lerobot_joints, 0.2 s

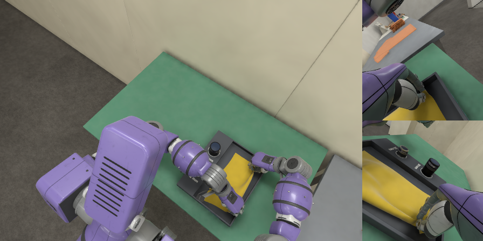R joints 111 49 -76 66 117 -81 -77, 578 -259 30, 0 0 -100, 1 100 0, 0, tips 17 43 122, 21 56 124, 4 43 124, -12 47 121. L joints 107 -4 -83 93 70 -62 5, 373 -251 27, 0 0 -100, 0 100 0, 0, tips 16 -58 119, 20 -69 125, 4 -68 124, -13 -67 121. Torso joints 308. Base. Camera 164 -185 1041, 36 29 -89, 61 -79 -1
{"right_j1.pos": 111.0, "right_j2.pos": 49.4, "right_j3.pos": -76.1, "right_j4.pos": 65.6, "right_j5.pos": 116.6, "right_j6.pos": -80.7, "right_j7.pos": -77.2, "right_grip.pos": 0, "right_thumb_x.pos": 17.3, "right_thumb_y.pos": 42.9, "right_thumb_z.pos": 121.8, "right_index_x.pos": 21.3, "right_index_y.pos": 56.5, "right_index_z.pos": 124.5, "right_middle_x.pos": 3.6, "right_middle_y.pos": 43.5, "right_middle_z.pos": 123.9, "right_ring_x.pos": -12.5, "right_ring_y.pos": 47.0, "right_ring_z.pos": 121.2, "left_j1.pos": 107.2, "left_j2.pos": -4.3, "left_j3.pos": -83.0, "left_j4.pos": 92.6, "left_j5.pos": 70.2, "left_j6.pos": -61.9, "left_j7.pos": 4.8, "left_grip.pos": 0, "left_thumb_x.pos": 16.0, "left_thumb_y.pos": -57.5, "left_thumb_z.pos": 118.7, "left_index_x.pos": 20.4, "left_index_y.pos": -69.3, "left_index_z.pos": 124.9, "left_middle_x.pos": 4.2, "left_middle_y.pos": -67.9, "left_middle_z.pos": 123.8, "left_ring_x.pos": -12.6, "left_ring_y.pos": -67.3, "left_ring_z.pos": 121.2, "t1.pos": 307.8, "forward.pos": 0.0, "left.pos": 0.0, "turn_left.pos": 0.0}

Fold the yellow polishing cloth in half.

{"right_j1.pos": 111.6, "right_j2.pos": 49.5, "right_j3.pos": -76.1, "right_j4.pos": 66.2, "right_j5.pos": 116.6, "right_j6.pos": -80.9, "right_j7.pos": -76.4, "right_grip.pos": 0, "right_thumb_x.pos": 17.3, "right_thumb_y.pos": 55.7, "right_thumb_z.pos": 116.0, "right_index_x.pos": 20.5, "right_index_y.pos": 46.3, "right_index_z.pos": 120.4, "right_middle_x.pos": 4.4, "right_middle_y.pos": 40.3, "right_middle_z.pos": 122.0, "right_ring_x.pos": -12.5, "right_ring_y.pos": 46.9, "right_ring_z.pos": 121.1, "left_j1.pos": 108.5, "left_j2.pos": -3.6, "left_j3.pos": -83.3, "left_j4.pos": 93.3, "left_j5.pos": 71.5, "left_j6.pos": -61.6, "left_j7.pos": 5.3, "left_grip.pos": 0, "left_thumb_x.pos": 16.7, "left_thumb_y.pos": -63.8, "left_thumb_z.pos": 115.5, "left_index_x.pos": 20.1, "left_index_y.pos": -59.4, "left_index_z.pos": 122.1, "left_middle_x.pos": 4.2, "left_middle_y.pos": -68.2, "left_middle_z.pos": 123.4, "left_ring_x.pos": -12.6, "left_ring_y.pos": -67.7, "left_ring_z.pos": 121.3, "t1.pos": 308.5, "forward.pos": 0.0, "left.pos": -0.2, "turn_left.pos": 0.0}
